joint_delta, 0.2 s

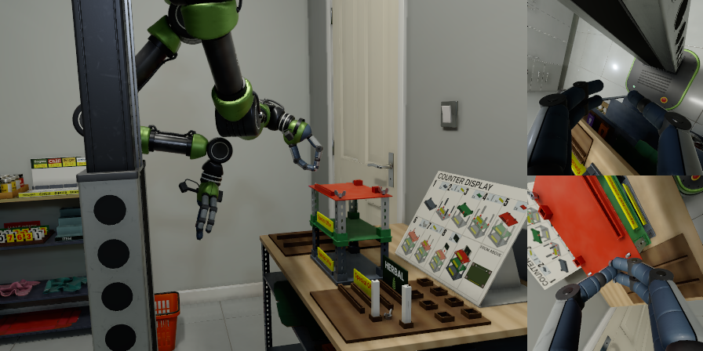R joints -70 40 57 -68 -102 -93, 434 277 302, 39 -23 -89, -77 44 -46, 0, tips 0 -6 144, 12 5 145, -12 7 145. L joints -3 -52 132 1 -99 -84, 75 131 163, -21 -64 -74, -25 76 -60, 32, tips 0 25 145, 12 -24 147, -12 -24 146. Torso joints 786. Base. Camera 23 -1069 474, 18 97 -14, 98 -19 -3

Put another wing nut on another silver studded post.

R500501483504508517500t500517490i500488494m500487494 L501500500500500499501t500500500i500500499m500500500 B500500500
